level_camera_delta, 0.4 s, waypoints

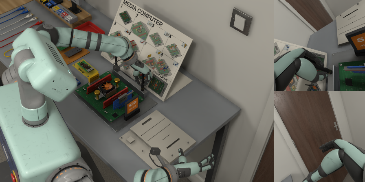R 194 1049 740, 34 34 87, 94 -11 -33, 81, tips 13 -10 103, 18 89 104, 3 90 105. L 33 1224 1233, -2 100 1, -99 -2 15, 15, tips 13 -26 105, 17 -53 105, 3 -53 105. Base. Camera 1306, 1 72 69, 100 -1 0

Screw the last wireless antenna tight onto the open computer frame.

R500500500 L502500496500409498499t500500500i500501500m500499500 B500500500
